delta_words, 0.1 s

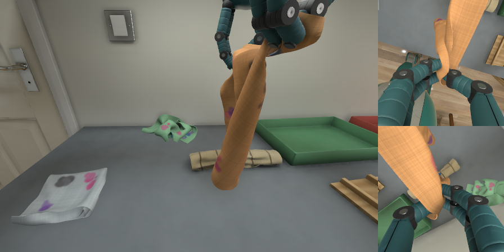R 93 18 337, -9 100 -4, -90 -6 44, 0, tips 0 -4 146, 12 5 148, -12 4 148. L 91 -18 163, 0 100 0, 96 0 28, 0, tips 0 4 143, 12 -2 146, -12 -6 146. Base. Head 0 26. Camera 293, 0 44 90, 100 0 0

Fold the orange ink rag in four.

R left 1 up 2 near 1 tipaway 1 cw 1 tipright 1t500524485i500480490m500480490 L near 2 ccw 8 tipright 1t500484492i500512493m500515492 B500500500 E500500
